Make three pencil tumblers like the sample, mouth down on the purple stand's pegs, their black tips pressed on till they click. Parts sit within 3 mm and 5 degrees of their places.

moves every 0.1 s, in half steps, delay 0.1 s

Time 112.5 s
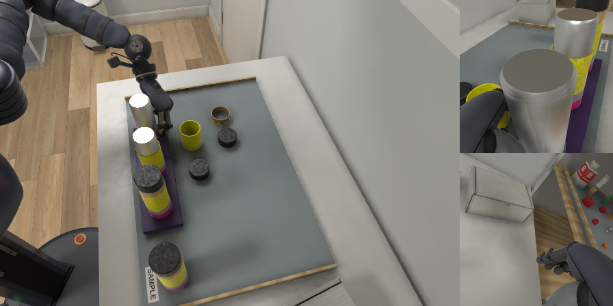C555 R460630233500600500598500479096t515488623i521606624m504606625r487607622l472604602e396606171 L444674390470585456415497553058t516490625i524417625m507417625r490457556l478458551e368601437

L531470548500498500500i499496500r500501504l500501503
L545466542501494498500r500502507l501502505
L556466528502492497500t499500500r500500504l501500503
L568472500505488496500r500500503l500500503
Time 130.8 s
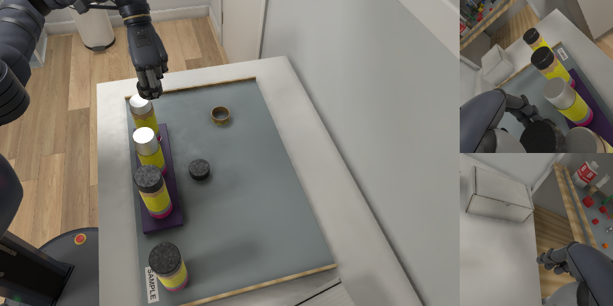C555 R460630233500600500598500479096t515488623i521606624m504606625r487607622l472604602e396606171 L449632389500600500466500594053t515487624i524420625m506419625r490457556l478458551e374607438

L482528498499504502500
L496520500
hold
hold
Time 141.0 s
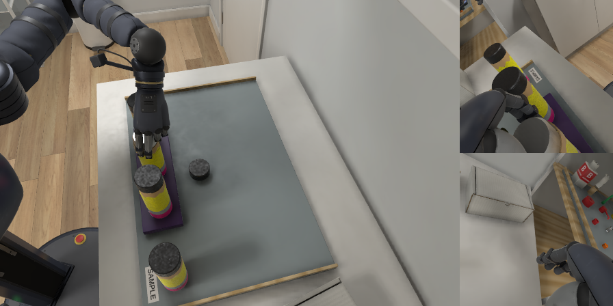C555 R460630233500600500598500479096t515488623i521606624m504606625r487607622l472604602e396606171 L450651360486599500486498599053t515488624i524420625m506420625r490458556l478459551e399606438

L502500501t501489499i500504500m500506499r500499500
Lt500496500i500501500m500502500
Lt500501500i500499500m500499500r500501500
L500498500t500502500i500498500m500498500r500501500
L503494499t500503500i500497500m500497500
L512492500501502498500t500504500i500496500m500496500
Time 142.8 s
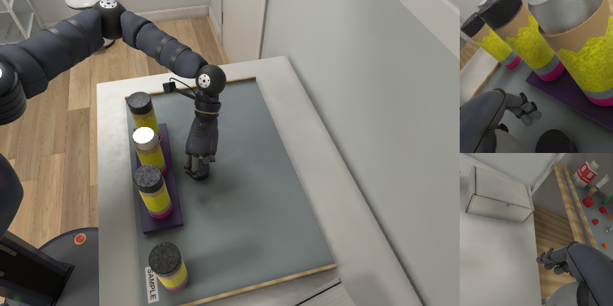C555 R460630233500600500598500479096t515488623i521606624m504606625r487607622l472604602e396606171 L480676364499600500521500598068t515495625i524412625m506412625r490460566l478461559e424615429

hold
L500500500
hold
L500504500
L500512500
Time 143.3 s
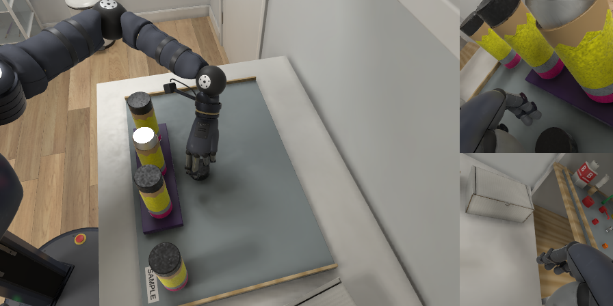C555 R460630233500600500598500479096t515488623i521606624m504606625r487607622l472604602e396606171 L481676364500600500521500598068t515495625i524412625m506412625r490460566l478461560e424615429

L500526500
L500538500e508504495
L498538499t500492500i500506500m500508500e508504495
L501526498t500490500m500510500e508504495
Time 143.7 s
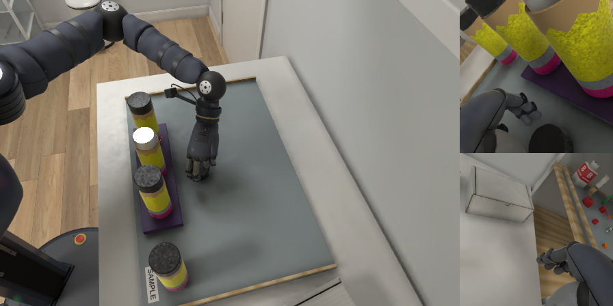C555 R460630233500600500598500479096t515488623i521606624m504606625r487607622l472604602e396606171 L480681364500600500521500598068t515495625i524412625m506412625r490460566l478461560e425616428

L500516500t500496500i500506500m500505500
Lt500502500i500505500
Lt500497499i500502500m500502499
Lt500490499i499503500m500505499r500500497l501500498
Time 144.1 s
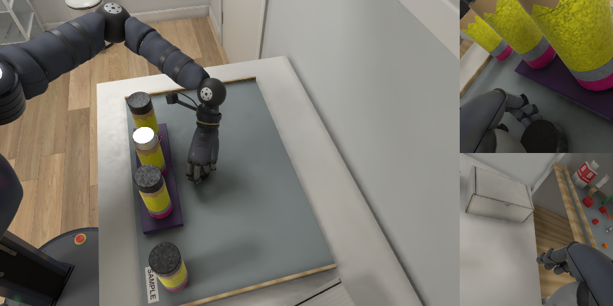C555 R460630233500600500598500479096t515488623i521606624m504606625r487607622l472604602e396606171 L481685364500600500521500598056t515490625i524419625m506418625r490460566l478461560e426617428

Lt501485499i499504500m500506499
Lt501487499r500500497l501500497
Lt501486499i500507500m500508499r500500497
L500492500r500500497l500500498
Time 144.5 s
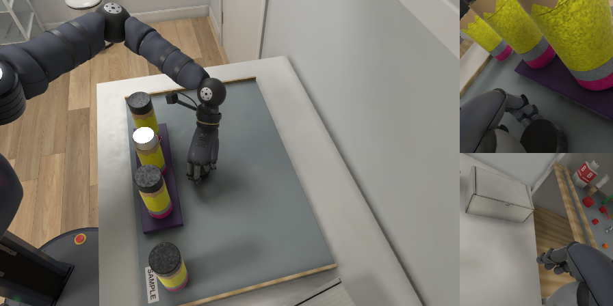C555 R460630233500600500598500479096t515488623i521606624m504606625r487607622l472604602e396606171 L481685364500600500521500598053t515487624i524419625m506419625r490460563l479461557e426616428

L500480500r500500497l500500498
L500454500r500500497l500499498
L500426500
L498408499r500499497l500499498
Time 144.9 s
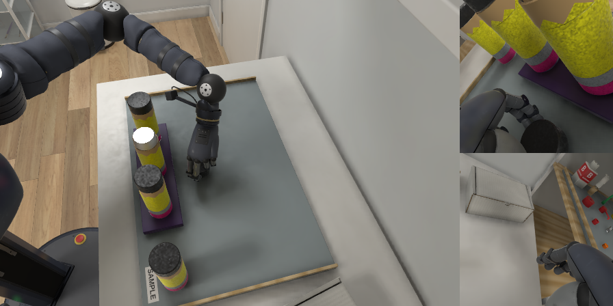C555 R460630233500600500598500479096t515488623i521606624m504606625r487607622l472604602e396606171 L481680364500600500521500598053t515488624i524419626m506420625r490460560l479460554e425615429

L498398499
L498392499
L494392499r499499499l500499498
L480396497
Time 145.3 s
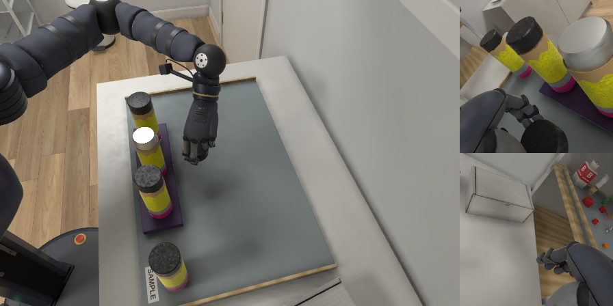C555 R460630233500600500598500479096t515488623i521606624m504606625r487607622l472604602e396606171 L480658364500600500521500598053t515488624i524419626m506420625r491459557l479459552e423611430

L464400497
L442416495r500498499
L421440491
L408470490
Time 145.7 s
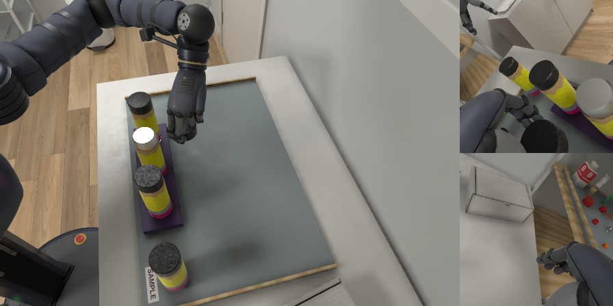C555 R460631233500600500598500479096t515488623i521606624m504606625r487607622l472604602e396606171 L472636363501600500520500598053t515488624i524419626m506420625r490458556l478458551e420608431

L408496490
L424514493
L452520494
L476516497
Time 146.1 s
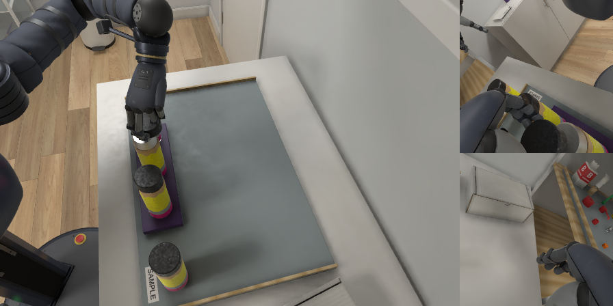C555 R460630233500600500598500479096t515488623i521606624m504606625r487607622l472604602e396606171 L453634361501600500520500598053t515488624i524419626m506420625r490457556l478458551e407606436

hold
L500502500
hold
hold
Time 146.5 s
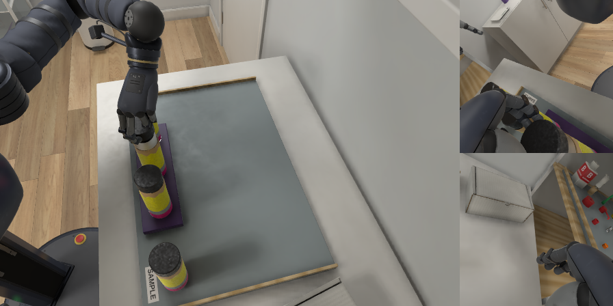C555 R460630233500600500598500479096t515488623i521606624m504606625r487607622l472604602e396606171 L450636360500600500521500598053t515488624i524419626m506420625r490457556l478458551e404606437

L503508499
L503516499501500503500
L503522499
L500526500
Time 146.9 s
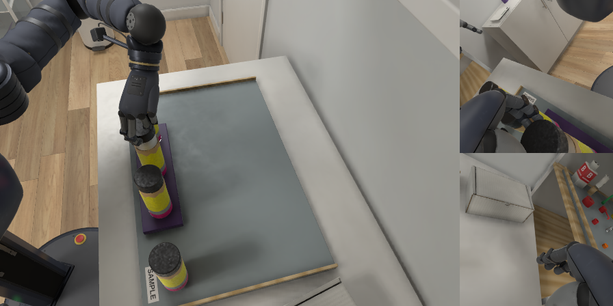C555 R460630233500600500598500479096t515488623i521606624m504606625r487607622l472604602e396606171 L451638360499600500521500598053t515488624i524419626m506420625r490457556l478458551e404606437

L499526502
L500520500
L498512499
hold
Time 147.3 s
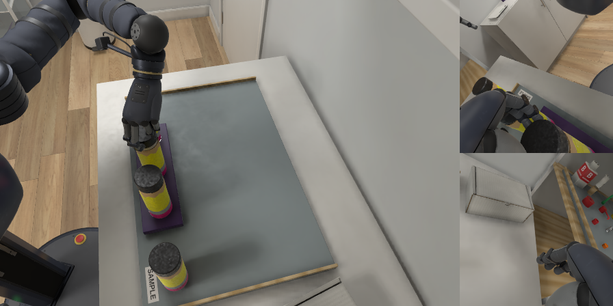C555 R460630233500600500598500479096t515488623i521606624m504606625r487607622l472604602e396606171 L451643360499600500521500598053t515488624i524419626m506420625r490457556l478458551e404606437

hold
hold
L500502500t502473495i498513498m499514497r500501501l500500501
L500504500t504456486i498522495m499522493r500501502
L500510500t506447479i498528493m499527490r500500501
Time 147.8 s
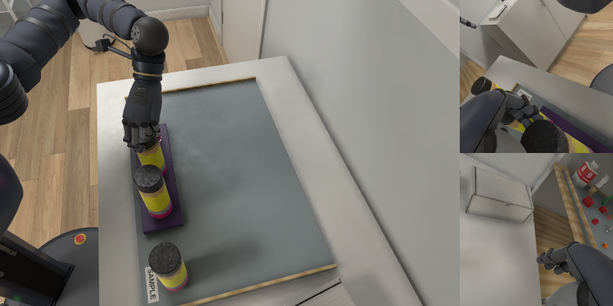C555 R460630233500600500598500479096t515488623i521606624m504606625r487607622l472604602e396606171 L451644360499600500521500598052t515487624i524420626m506420625r490457556l478458551e404606437

L500516500
L500522500t506446478i497529493m500528491r500500499
L499526502m500527491
hold
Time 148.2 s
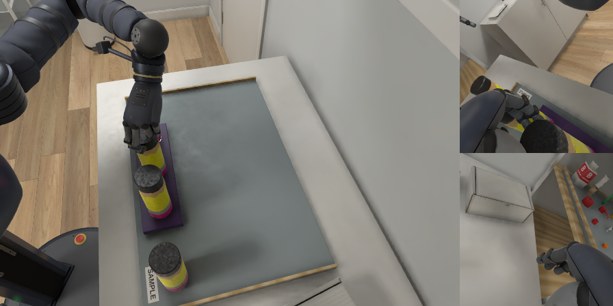C555 R459630233500600500598500479096t515488623i521606624m504606625r487607622l472604602e396606171 L451645360500600500520500598050t515487624i524421625m506422625r490457557l478458552e403606437

L499524502
hold
hold
L499518502t502470494i498515498m500514497
L499512502t501500500i500501500m500501500
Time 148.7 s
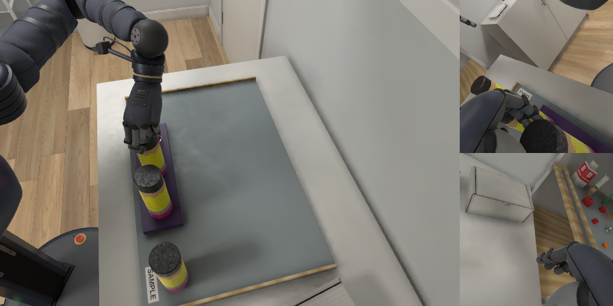C555 R459631232500600500598500479096t515488623i521606624m504606625r487607622l472604602e396606171 L451645360500600500520500598050t515487624i524421625m506422625r490457556l478458551e403606437

L499506502t500501500i500499500m500499500
L499502502t500502500i500497500m500497500
L499498502t500502500i500496500m500497500
L500496500t500508499i500492500m500493500r500501502l500500501
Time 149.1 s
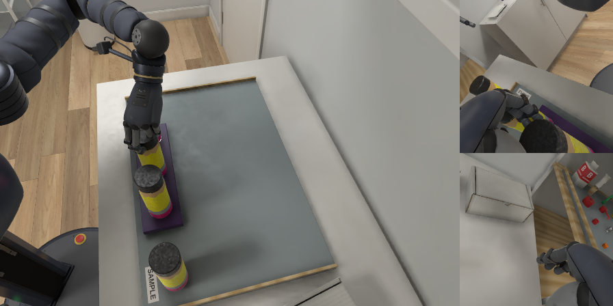C555 R460631233500600500598500479096t515488623i521606624m504606625r487607622l472604602e396606171 L451645360499600500520500598057t515490624i524418625m506419625r490457556l478458551e403606437

L500496500i500491500m500489500r500501504l501502503
L500494500t500504500i500496500m500493500r500501503l501503504
L500486500t500500501i500501500m500499500r500501506l501501505
L496474502t500498500l500500503
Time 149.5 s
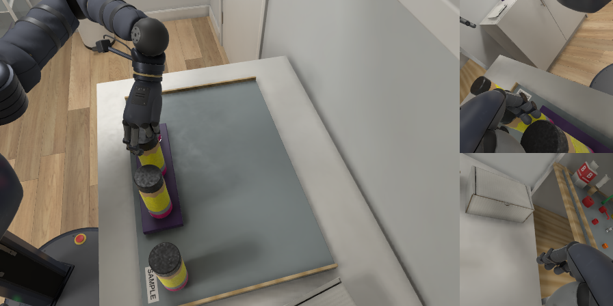C555 R460630233500600500598500479096t515488623i521606624m504606625r487607622l472604602e396606171 L451644360499600500521500598072t515497624i524410625m506409625r490459560l479461555e403606437

L485456512t500498500r500501505l500500503
L472440523r500500502
L457432532r500500501e462504507
L447432540l501500501e455508508
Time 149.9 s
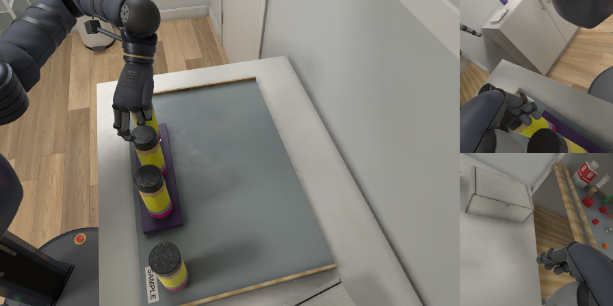C555 R460630233500600500598500479096t515488623i521606624m504606625r487607622l472604602e396606171 L446633364499600500521500598068t515495624i524412625m506411625r490460565l478461559e400605438

L448440543e453508508
L452452539l500500501
L463474529
L477490518
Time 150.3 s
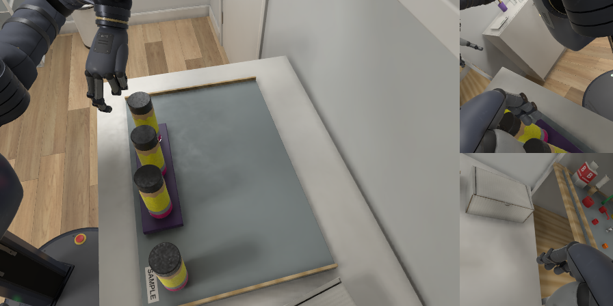C555 R460630233500600500598500479096t515488623i521606624m504606625r487607622l472604602e396606171 L435621373500600500520500598068t515495624i524412625m506411625r490460566l479461560e390607439

L490496508
hold
hold
hold
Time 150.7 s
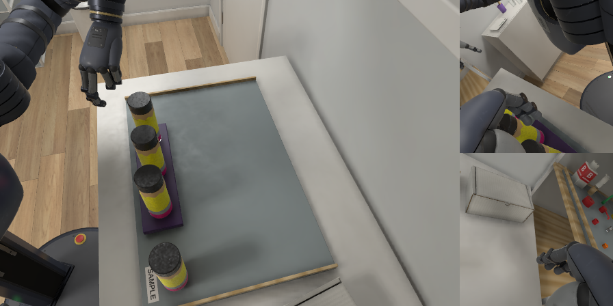C555 R460630233500600500598500479096t515488623i521606624m504606625r487607622l472604602e396606171 L433620374499600500521500598068t515495624i524412625m506411625r490460566l478461560e386607439

hold
hold
hold
hold
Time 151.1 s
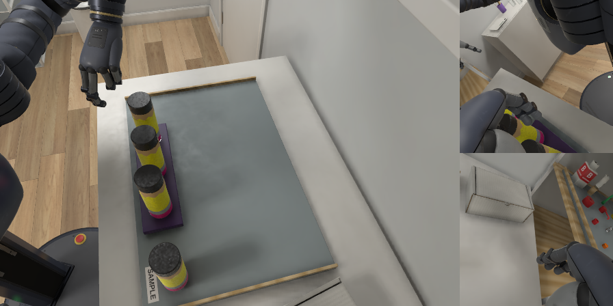C555 R460630233500600500598500479096t515488623i521606624m504606625r487607622l472604602e396606171 L433620374499600500521500598068t515495624i524412625m506411625r490460566l478461560e387607439

hold
hold
hold
hold
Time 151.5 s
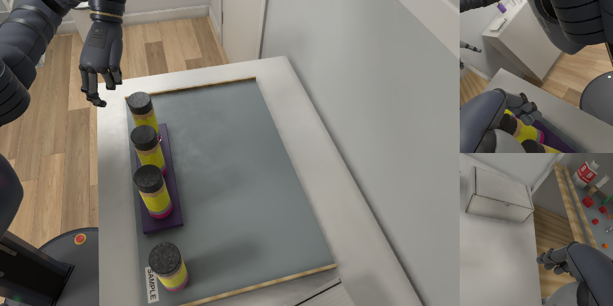C555 R460630233500600500598500479096t515488623i521606624m504606625r487607622l472604602e396606171 L433620374499600500521500598068t515495624i524412625m506411625r490460566l478461560e387607439

done
